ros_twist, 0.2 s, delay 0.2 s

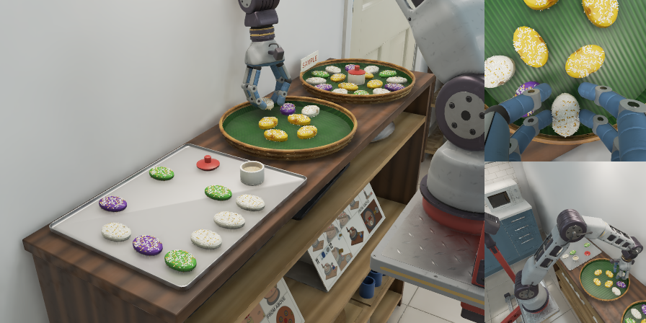R 806 -174 47, -14 8 -99, 50 86 0, 30, tips 18 -23 147, 18 23 146, -18 23 147, -18 -23 147. Camera 139 914 544, 50 -73 -46, -83 -56 -3

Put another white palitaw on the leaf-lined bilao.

twist: {linear: {x: -0.001, y: -0.001, z: -0.041}, angular: {x: 0.00, y: 0.00, z: 0.00}}
gripper: {position: 0.030}
thumb: {thumb_x: 0.000, thumb_y: 0.000, thumb_z: 0.000}
index: {index_x: 0.000, index_y: 0.000, index_z: 0.000}
middle: {middle_x: 0.000, middle_y: 0.000, middle_z: 0.000}
ring: {ring_x: 0.000, ring_y: 0.000, ring_z: 0.000}
